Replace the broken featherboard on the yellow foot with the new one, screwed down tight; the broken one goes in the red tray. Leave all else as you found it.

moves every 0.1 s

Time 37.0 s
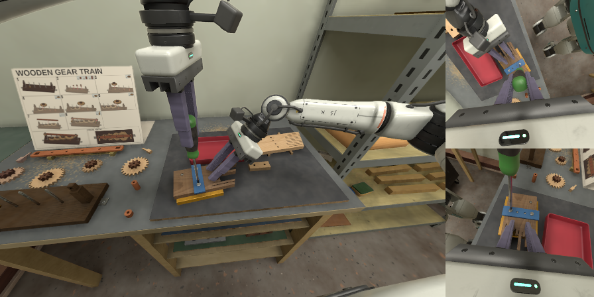C541 R490596325437576484475499597030e600539304 L482554314500600500474500404031e422506274

L499501501500557500500e499505502
L499500501500557500500e500498499
L499500501500557500500e501497499
L499501501500558500500e500502501
L499505502500558500500e499501500
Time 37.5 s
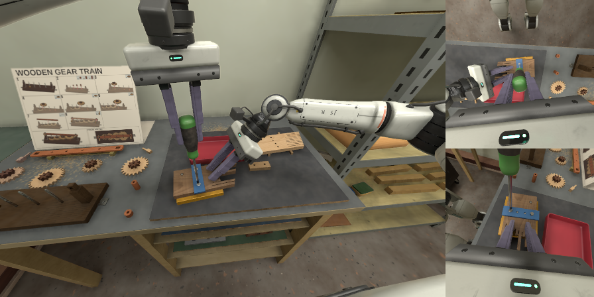C541 R490596325437576484475500597030e600539304 L482554314500600500402500480031e422507275

L500508502500549500500e498502501
L499506501500508500500e499499500
L499504502500464500500e500494497
L500504502500445500500e501491495
L500504502500442500500e502490495
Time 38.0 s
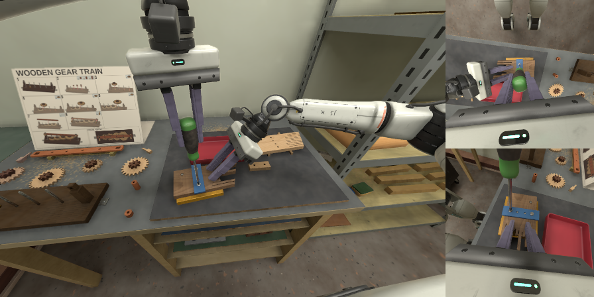C541 R490596325437576484475499597030e600539304 L482555315500600500412500453031e421504273

L500504502500441501500e502489494
L500504502500440500500e502489494
L500504502500440500500e502488493
L500504502500441500500e503488493
L500504502500441501500e504488493
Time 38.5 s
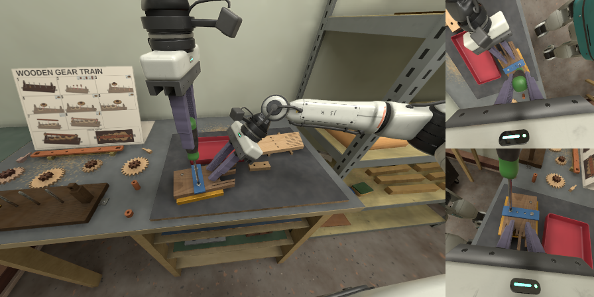C541 R490596325437576484475499597030e600539304 L482555315500600500503500400031e423498270

L500504502500441501500e504491494
L500504502500441500500
L499504502500440500500
L499504502500440500500e506488492
L500504502500441500500e508486490
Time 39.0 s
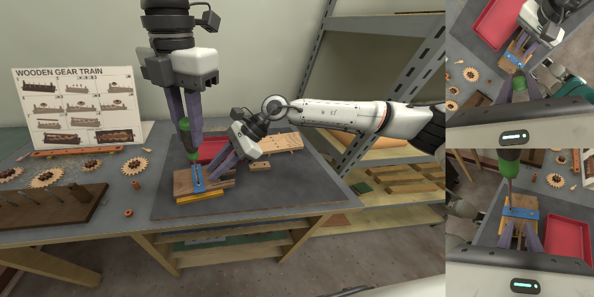C541 R490596325437576484475499597030e600539304 L482555315500600500591500459031e425492266

L500504502500441501500e509487491
L499504502500441501500e510487491
L499504502500441500500e509488490
L499504502500440500500e505493495
L499504502500440500500e502497498
